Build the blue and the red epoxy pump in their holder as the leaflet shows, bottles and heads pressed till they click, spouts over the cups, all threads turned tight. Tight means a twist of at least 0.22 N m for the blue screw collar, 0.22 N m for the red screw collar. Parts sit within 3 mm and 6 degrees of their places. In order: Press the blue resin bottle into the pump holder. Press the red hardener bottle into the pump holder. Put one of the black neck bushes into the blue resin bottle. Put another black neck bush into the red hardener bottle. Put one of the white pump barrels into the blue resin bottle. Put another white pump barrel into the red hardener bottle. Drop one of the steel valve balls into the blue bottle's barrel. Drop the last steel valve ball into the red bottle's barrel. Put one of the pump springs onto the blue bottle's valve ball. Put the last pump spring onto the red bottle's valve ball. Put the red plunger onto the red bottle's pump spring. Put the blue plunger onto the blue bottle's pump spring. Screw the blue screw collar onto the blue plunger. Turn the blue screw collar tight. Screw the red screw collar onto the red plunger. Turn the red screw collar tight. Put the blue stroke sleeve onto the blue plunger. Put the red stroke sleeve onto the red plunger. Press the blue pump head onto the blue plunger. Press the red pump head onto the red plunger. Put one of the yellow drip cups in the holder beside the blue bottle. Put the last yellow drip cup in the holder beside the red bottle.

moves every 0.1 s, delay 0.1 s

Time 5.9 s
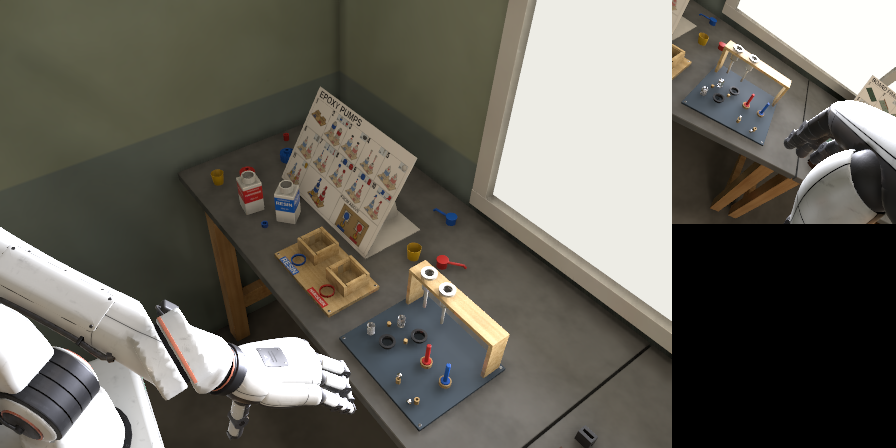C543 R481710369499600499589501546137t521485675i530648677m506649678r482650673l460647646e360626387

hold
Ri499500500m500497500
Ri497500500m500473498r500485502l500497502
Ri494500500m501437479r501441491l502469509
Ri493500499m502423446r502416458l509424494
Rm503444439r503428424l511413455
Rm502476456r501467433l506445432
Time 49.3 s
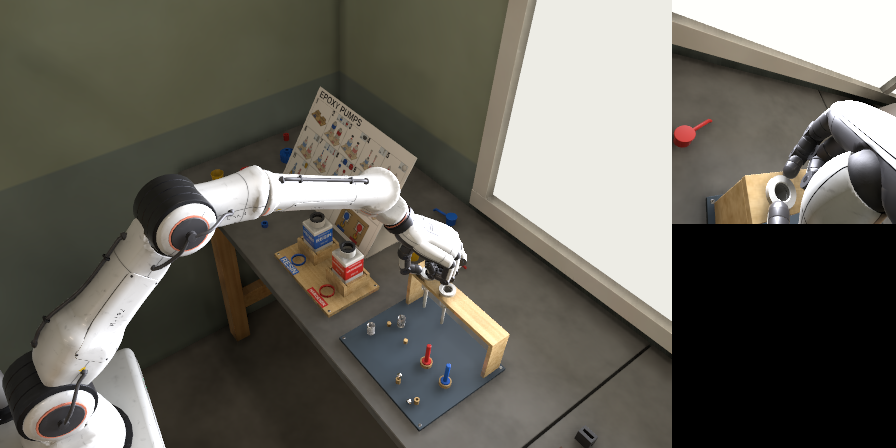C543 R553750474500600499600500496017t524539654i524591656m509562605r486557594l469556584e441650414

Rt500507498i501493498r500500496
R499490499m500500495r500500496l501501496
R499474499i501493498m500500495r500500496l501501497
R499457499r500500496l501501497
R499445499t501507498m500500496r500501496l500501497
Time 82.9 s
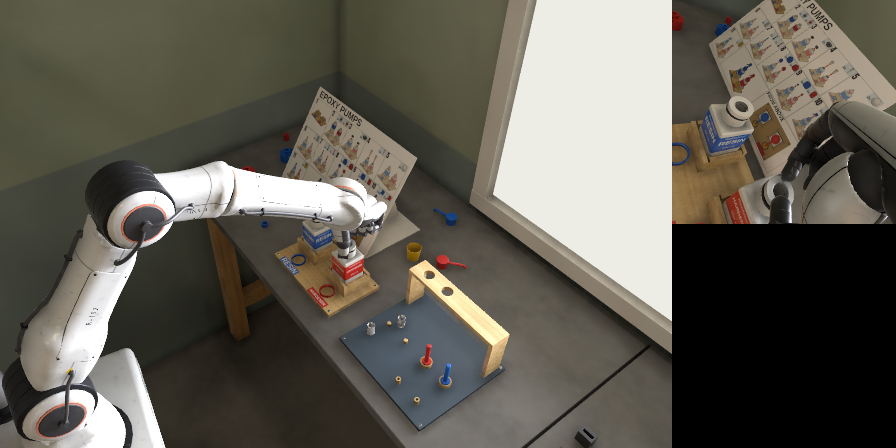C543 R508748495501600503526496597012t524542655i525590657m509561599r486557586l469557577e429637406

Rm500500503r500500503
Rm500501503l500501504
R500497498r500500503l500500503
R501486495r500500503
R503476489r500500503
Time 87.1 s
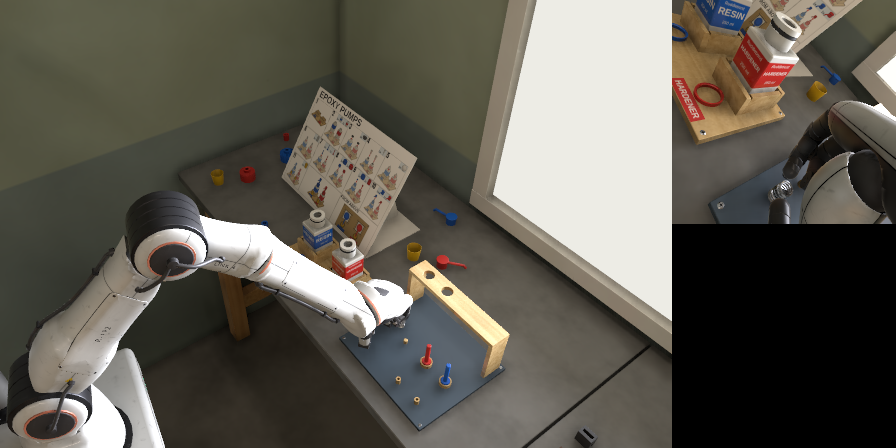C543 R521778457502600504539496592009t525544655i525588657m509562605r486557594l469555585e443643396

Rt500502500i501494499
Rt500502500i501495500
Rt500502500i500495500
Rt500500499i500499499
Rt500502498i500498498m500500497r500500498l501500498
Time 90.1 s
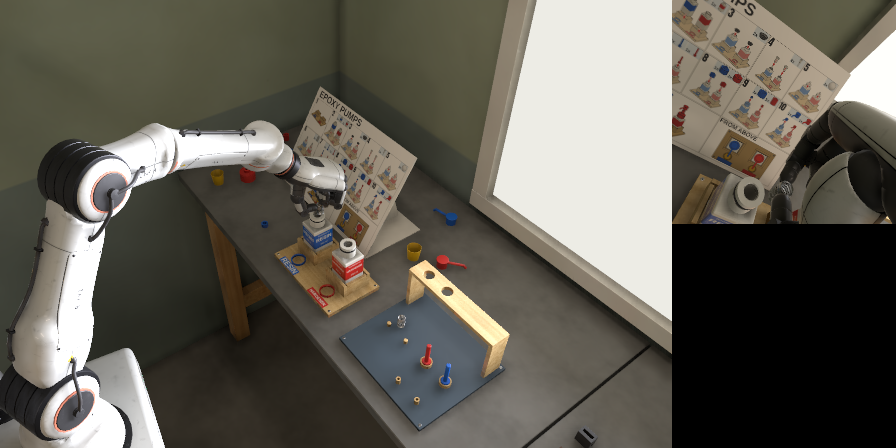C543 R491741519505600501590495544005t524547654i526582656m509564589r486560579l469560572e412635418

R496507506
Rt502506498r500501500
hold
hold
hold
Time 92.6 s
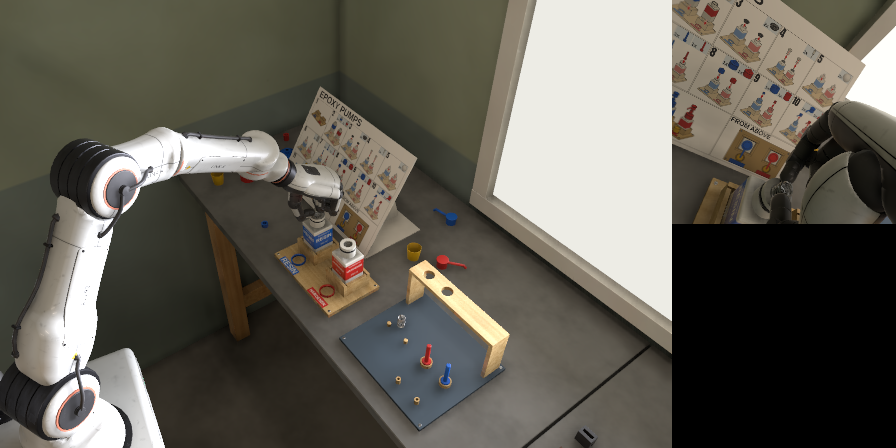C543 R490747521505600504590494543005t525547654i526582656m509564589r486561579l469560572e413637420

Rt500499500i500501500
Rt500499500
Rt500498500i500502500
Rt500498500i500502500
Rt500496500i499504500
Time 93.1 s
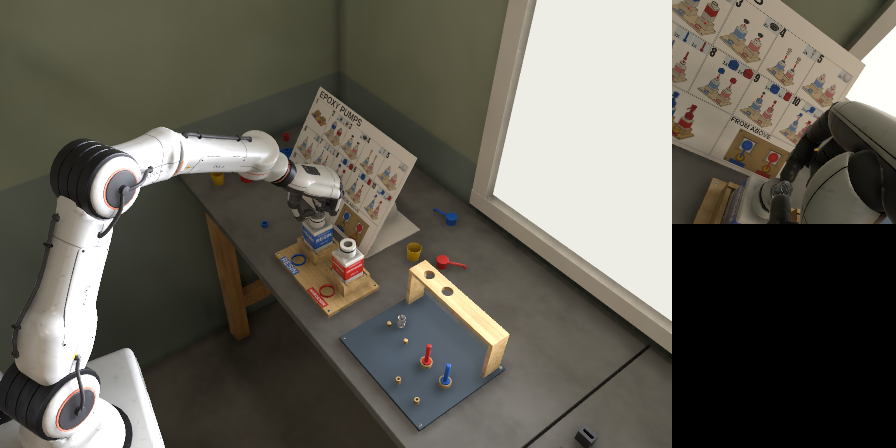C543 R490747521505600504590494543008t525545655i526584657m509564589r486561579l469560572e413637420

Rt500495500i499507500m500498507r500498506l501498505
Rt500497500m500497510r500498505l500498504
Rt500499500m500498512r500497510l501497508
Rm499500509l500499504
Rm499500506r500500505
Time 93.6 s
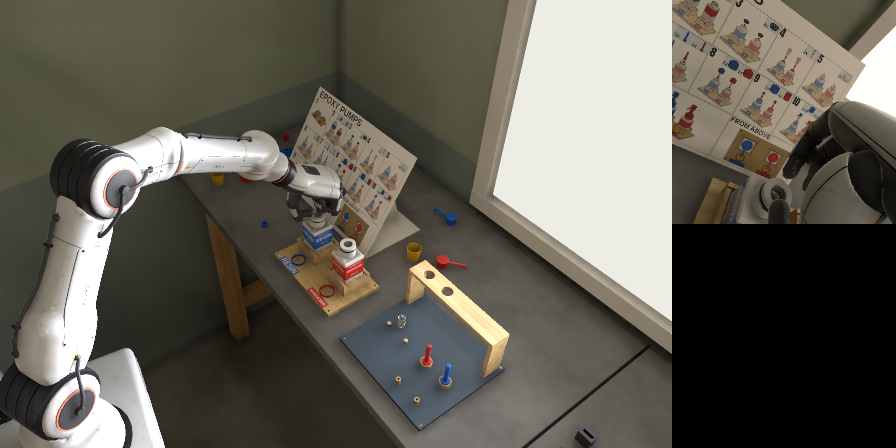C543 R490747521505600504590494543015t524541655i525591657m509561600r486558587l469557578e413637420

Rr500500503l500500502
R502489495500503500500m500500502r500500503l501500502
R506477490500506500500l501500502
R516475478500513500500r500500502l501500502
R528485464499523500500l500500502
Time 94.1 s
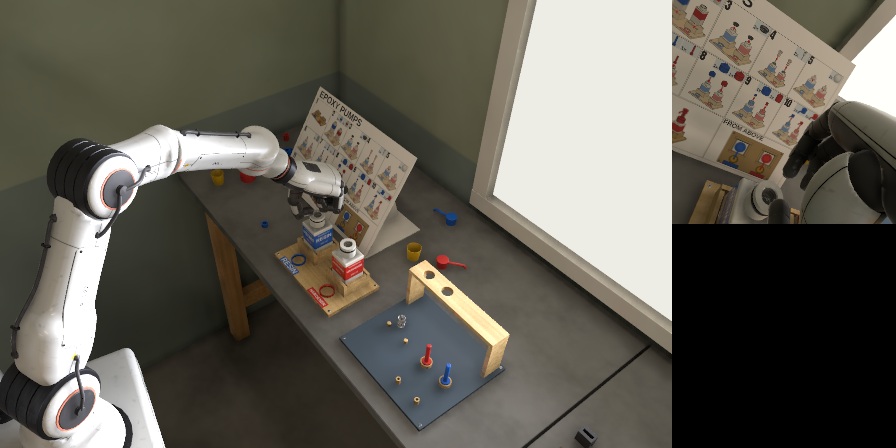C543 R492741518506600504593493536015t525541655i525592657m509561605r486557593l469557582e412635418

R535495455499529500500
R537503453499530500500l500499502
R537508453498530500500
R537511453498530500500l501499501
R537513453498530500500
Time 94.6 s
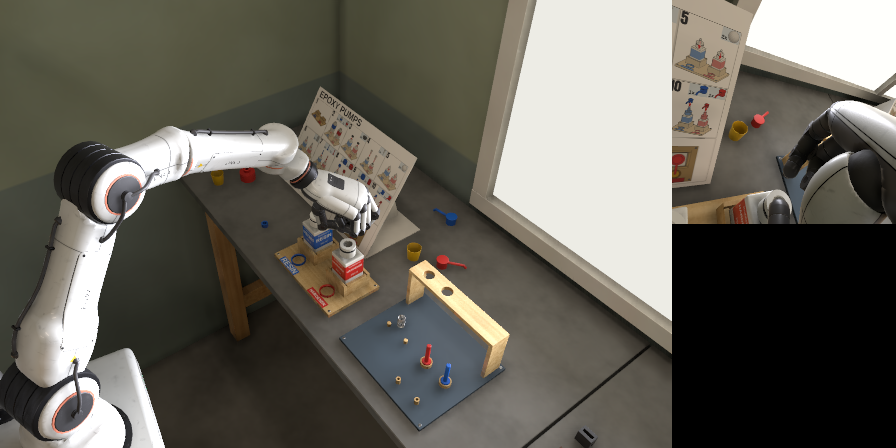C543 R511741494506600500599494484015t525541655i525592657m509561605r486557594l469556585e419638418

R536514453498530500500
R535517454498529500500
R534522455499529500500
R532529460499526500500
R528537464498523500500
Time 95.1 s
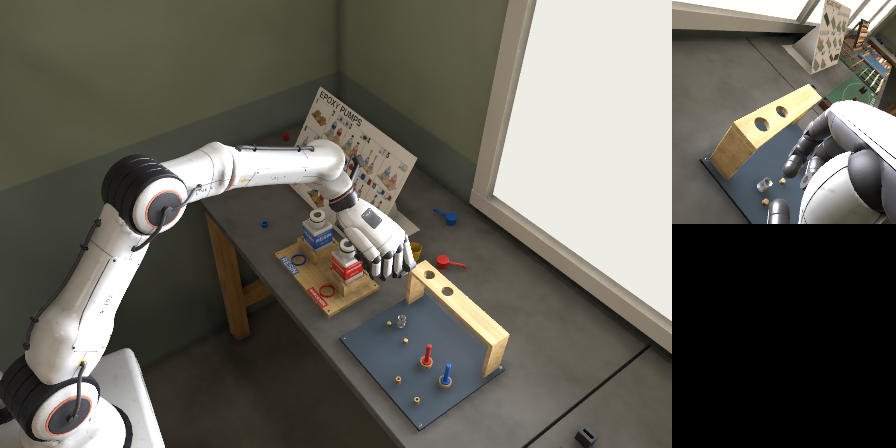C543 R530751470504600497575495434015t525541655i525592657m509561605r486557594l470555585e434650422

R519538474498516500500
R510533486499508500500
R503520494500503499500
hold
hold
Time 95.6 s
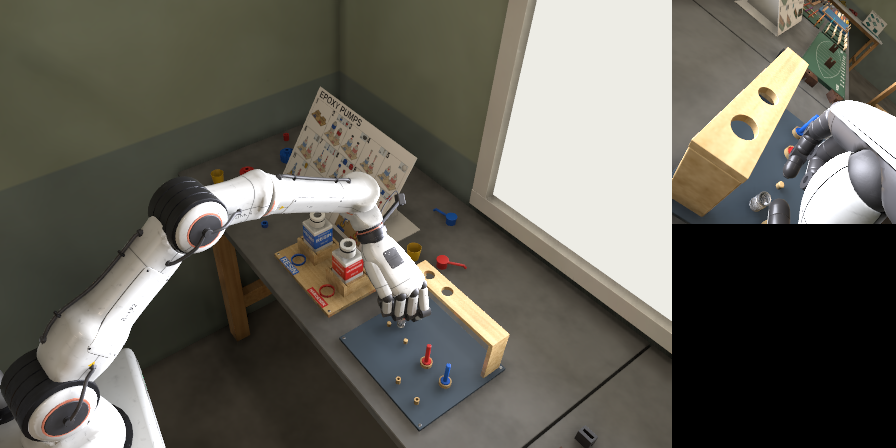C543 R538767461502600495560495420015t525541655i525592657m509561605r486557594l470555585e442659425

R500499499
hold
R500507499
R500515500
R500520500
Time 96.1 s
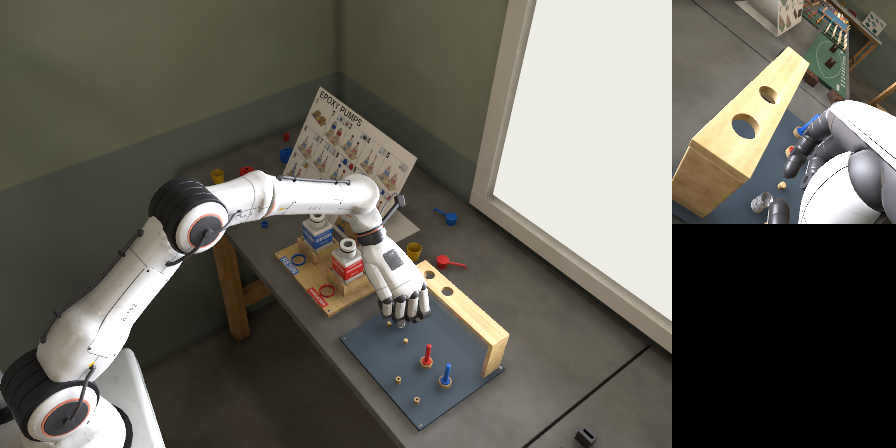C543 R538769461503600495560495421015t525541655i525592657m509561605r486557594l470555585e443661426

R501517500500499500500
R500514499
R499512499
R499508499
hold
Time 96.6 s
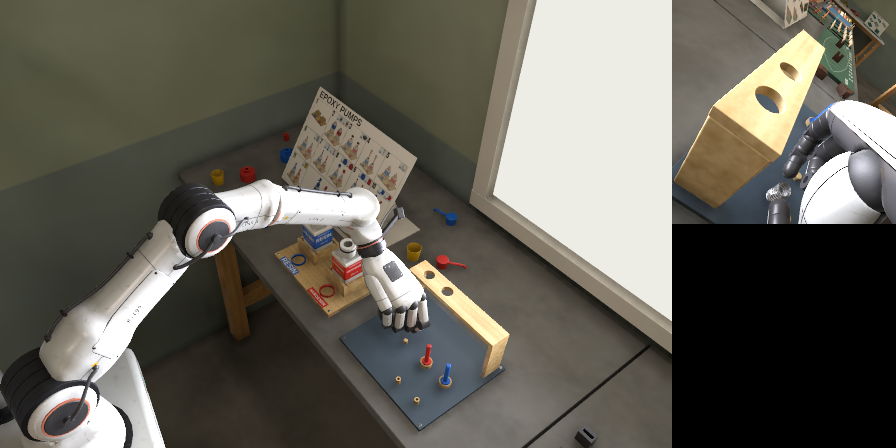C543 R538777461502600495561494421015t525541655i525592657m509561605r486557594l470555585e444665427

hold
hold
hold
Rt500504500i500496500
Rt500505500i500495500
Ri501495500
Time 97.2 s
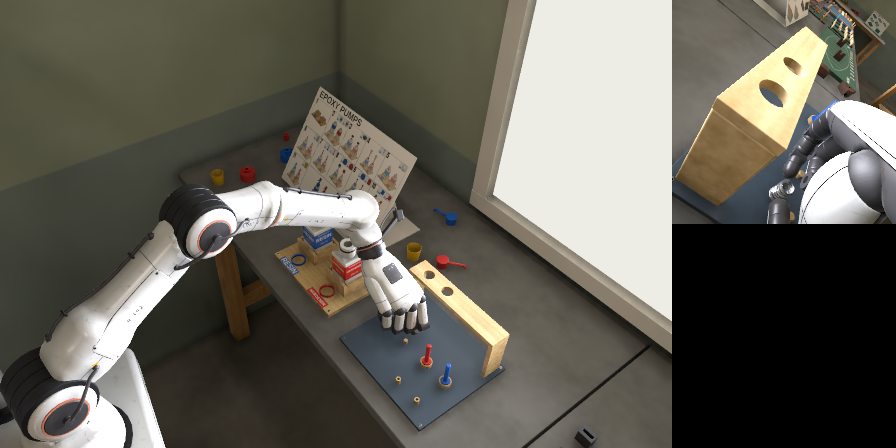C543 R538778461503600495561494421012t525543655i525590657m509561605r486557594l470555585e445665427

Rt500503500i501494500
Ri501494500
Rt500502500i500494500
Rt500498500i500499499
Rt500501499i500498498m500500499r500500499l500500499
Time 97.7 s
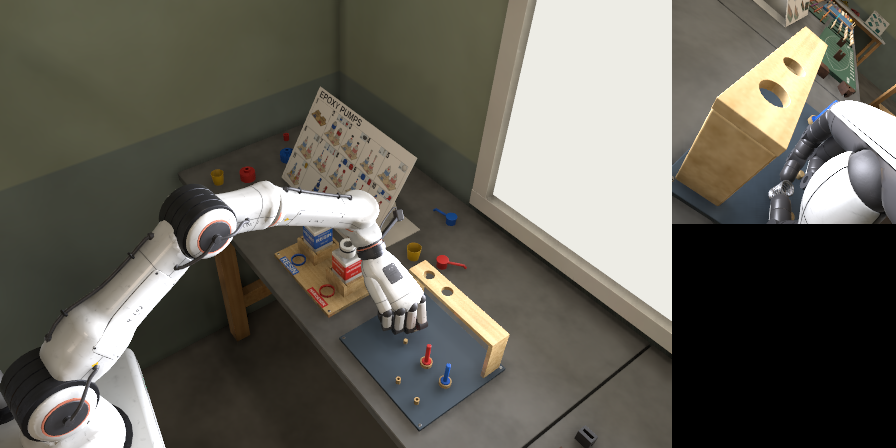C543 R538778461503600495561494421005t525546655i526583658m509561605r486557594l470555585e445665427

Rt500503498i500496497m500500496r500500496l500501497
Rt501506497i501495497m500500495l501501496
R499495499m500500495r500500496l501501496
R498480500500499500500t501506498i501495498m500500495r500500496l501501496
R494465505500495500500m500500496r500500496
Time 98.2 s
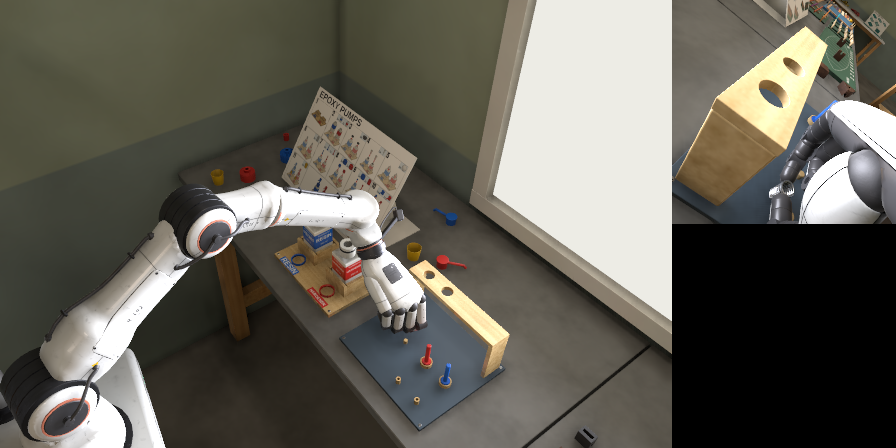C543 R538777461502600495561494421004t525547653i526582656m509562600r486557589l470557580e444663427

R486454514500487500500m500500496r500501496l500501497
R478452522500480500500m500500496r500501496l500501497
R472454528500475500500
R469458532500471500500m500500496r499501496l500501497
R468462534500470500500
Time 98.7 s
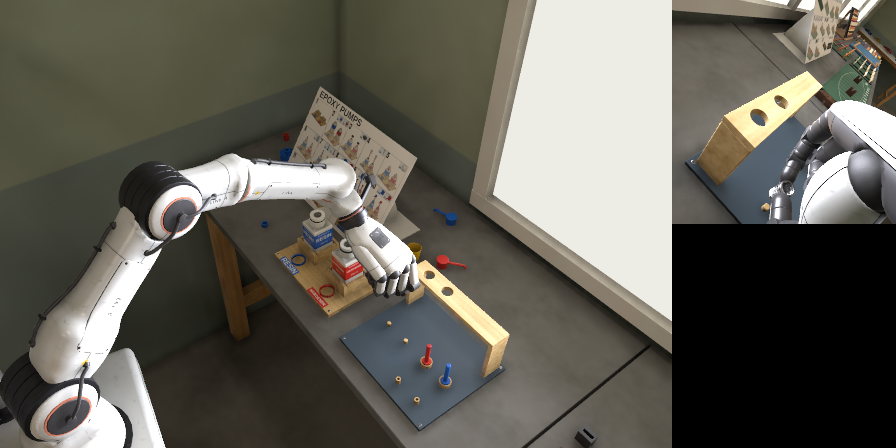C543 R528753473504600496584494446004t525547654i526582656m509562593r486558583l470558575e428644420

R467466535500469500500m500501497r499501497l500501497
R466474535500468501500
R468485533501469501500m500502498r500502498
R476501524501477501500
R485511515502486501500
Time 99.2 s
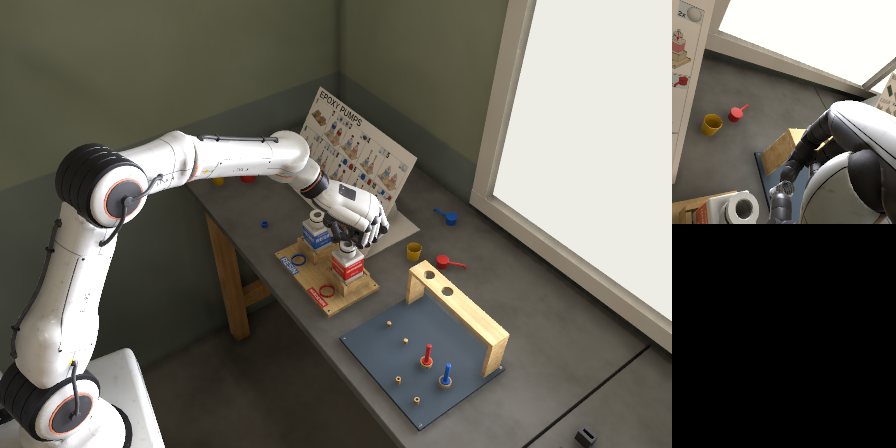C543 R511740492506600497600494501004t525547654i526582656m509563589r486560580l469559572e416634414

R494509506502494501500
R499502500
hold
hold
hold
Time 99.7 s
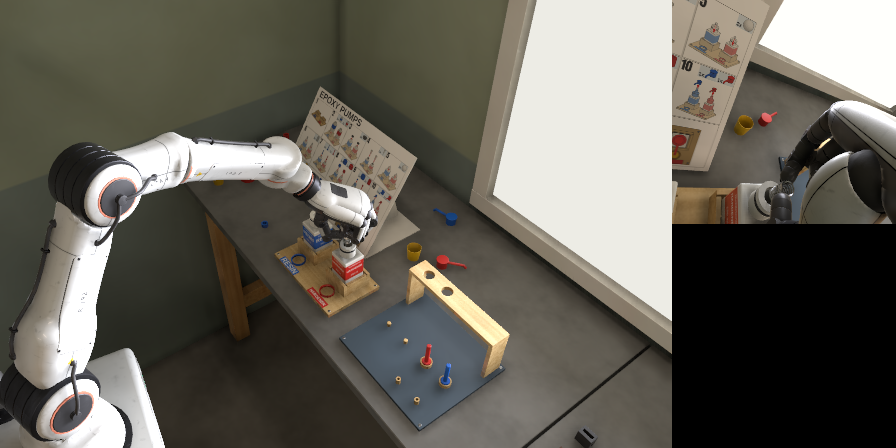C543 R508743495505600499599495510005t525547654i526582656m509564589r486560579l469559572e416634413

hold
R500500499
R501501500501500502500
R501502500
R500504499500500501500
R499505498
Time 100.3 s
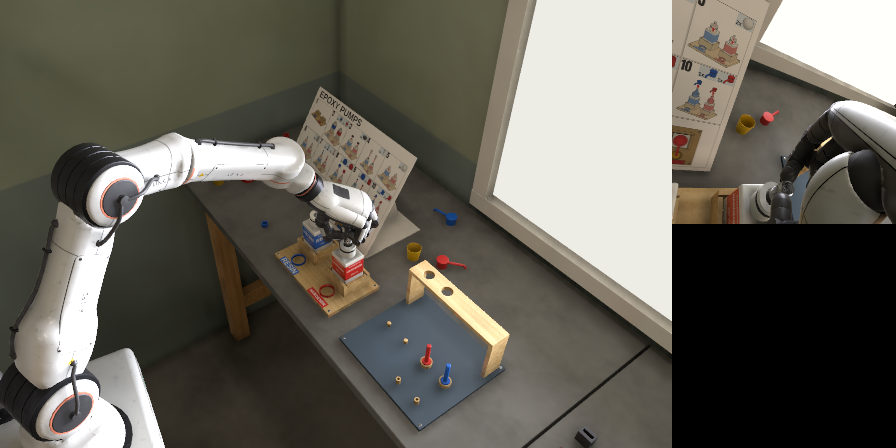C543 R508744495503600500600497509005t525547654i526582656m509564589r486560579l469559572e417635414

R500504499
R500504499
R500504499
R499503498
hold
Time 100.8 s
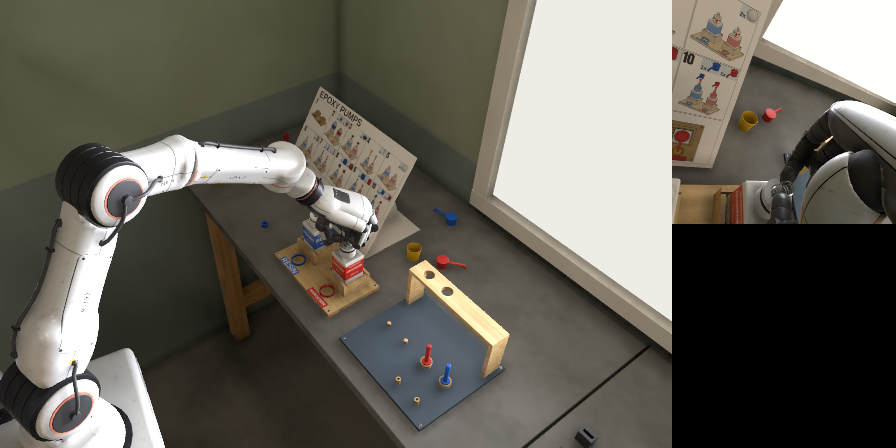C543 R508747495503600499600497509005t525547654i526582656m509564589r486560579l469559572e418636415

hold
hold
Rt500503499i500497499
Rt500501500i500499500
Rt500499500i500501500
Rt500498500i500502500
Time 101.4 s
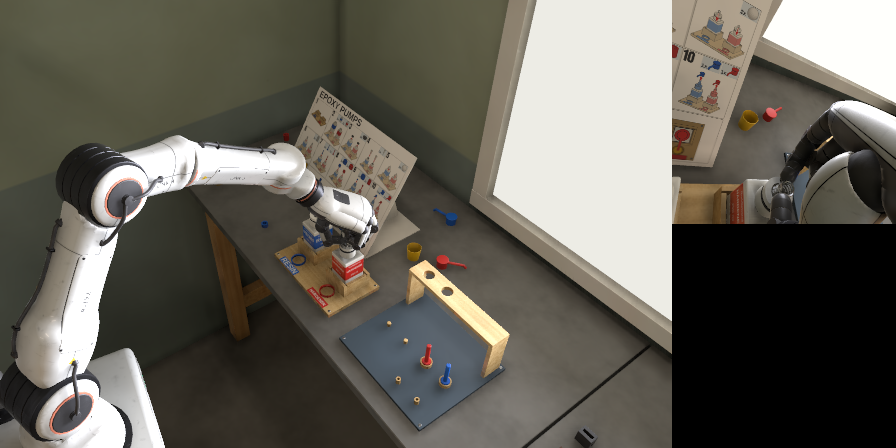C543 R508747495503600500600497509005t524547654i526583657m509564589r486560579l469559572e417635415

Rt500498499i500502499
Rt500497500i500503500
Rt501496500i500503500
Rt500499500i499504500m500498507r500500504l501498505
Rt500500501i499503500m500499508r500498505l500498504
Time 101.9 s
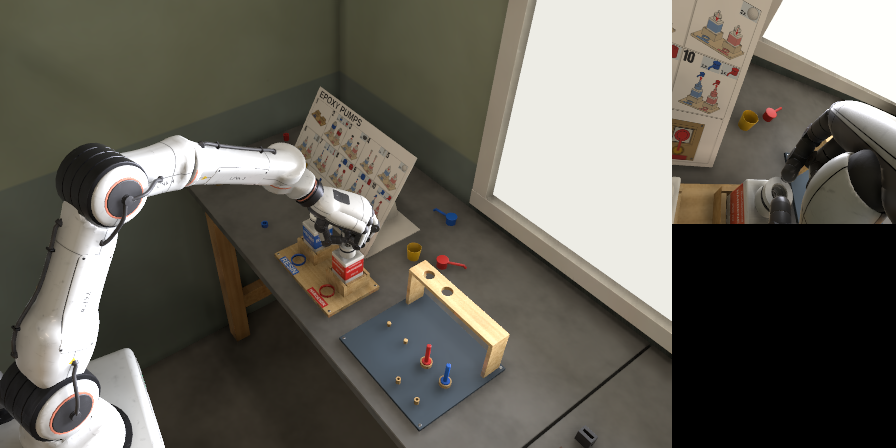C543 R508747495503600500600497509011t525543654i526586656m509564589r486560579l469559572e417635415

Rm500501510r500497510l501497509
R501492497m500500509r500499506l500499505
R503477495i500501500m500500503r500500505l500500504
R510471484500502500500m500500503r500500503l500500502
R521480467500505499500m500500503r500500503l501499504
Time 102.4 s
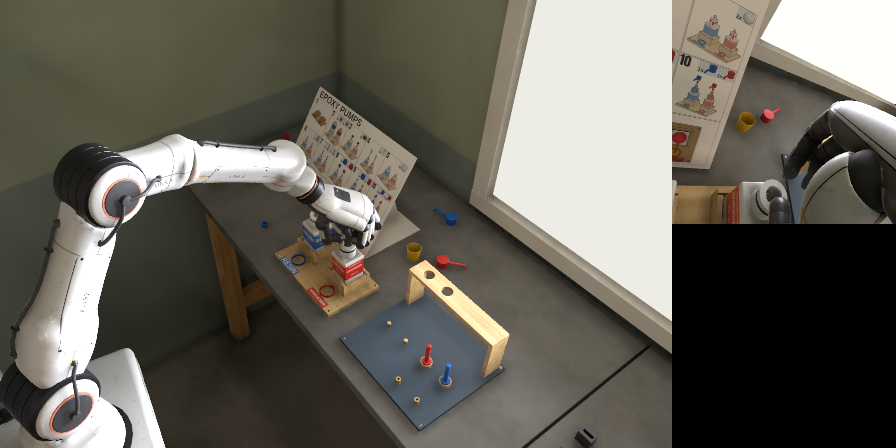C543 R510741494504600500600496509012t525543655i525590656m509563601r486558589l469556581e416633412

R531496454500507499500m500499504r500500503
R534510449500507500500m500500502r500499502
R535518449500507499500m500500501r500499502
R534522450500507499500
R533523450500508499500
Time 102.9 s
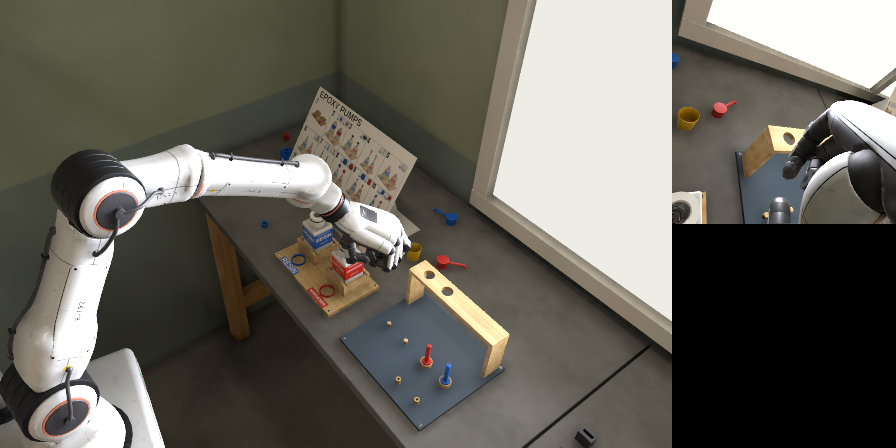C543 R526744469504600499600496497012t525543655i525590656m509562605r486557594l470555585e422633405

R533522450499508498500
R533520450499508498500
R534517449499507498500
R531514454500507498500
R524512464499506498500
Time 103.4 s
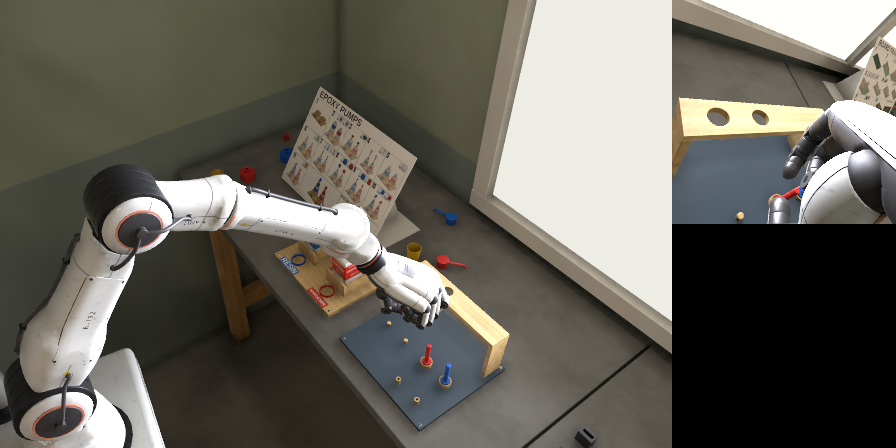C543 R545755442505600499598495483012t525543655i525590656m509562605r486557594l470555585e433637401

R515508478499504498500
R506503490
hold
hold
hold
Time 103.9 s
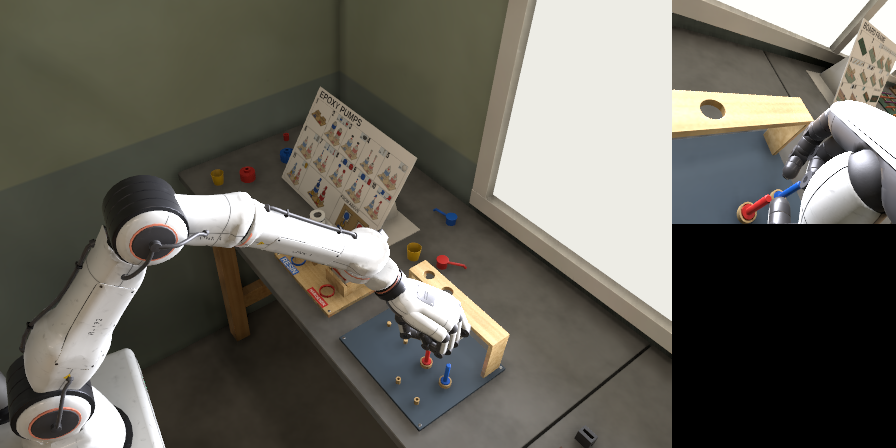C543 R550758434506600498597494478012t525543655i525590656m509562605r486557594l470555585e435639400

hold
hold
R500499500
hold
R499499500
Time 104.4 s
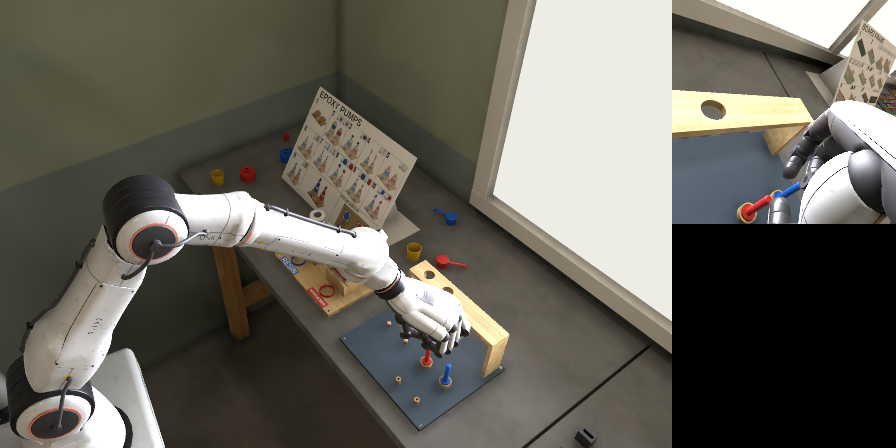C543 R550758434506600498597493478012t525543655i525590656m509562605r486557594l470555585e436639400

hold
hold
R499509499t500502500i500498500
R499518499t500502499r500500499l500500499
R499520499t500504499i500496499m500500497r500501497l500501497
R499515499t500500499i500499500m500500501r499500500l501500500
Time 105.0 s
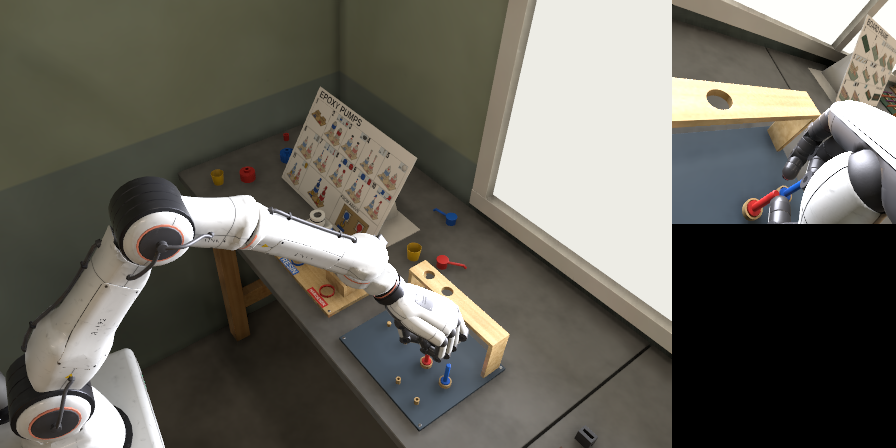C543 R550765434506600498597494478009t525545654i525589656m509562604r486557593l469556584e438641401

R499513499t500502499i500498499m500500499r500500499l501500500
R499513499t500499500i500499500m500500502r500500502l501500502
R499507500t500500501i500500501r500500501l500500501
R499502500
hold
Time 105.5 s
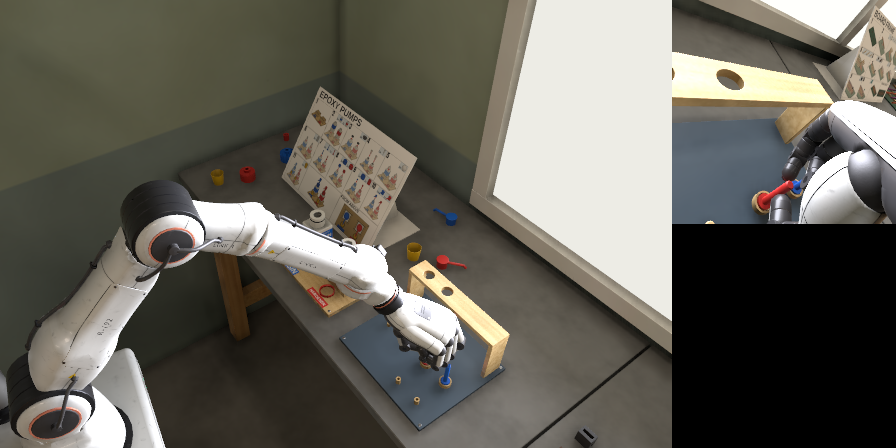C543 R550770434506600498597493478008t525546655i525588657m509562605r486557594l470555585e440643402

hold
Rt500505500i501494499
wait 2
Rt500503500i500495500
hold
Rt499502500i500496500
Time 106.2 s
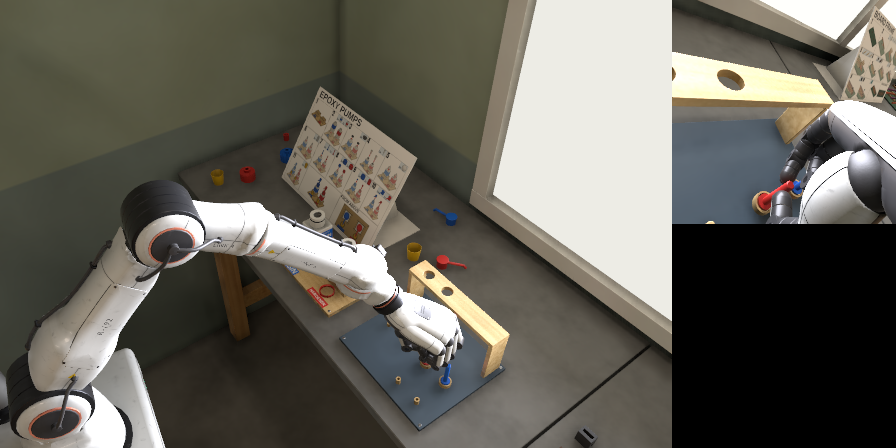C543 R550770434506600498597493478000t525551655i526581657m509562605r486557594l470555585e440643402

Rt500499500i500499500
Rt500502498i500497498m499500499r500500498l501500498
Rt501506497i501494497m500499495r500500496l501500496
Rt501508496i501492496r500500496
R499492499m500500495r500500496l501501496
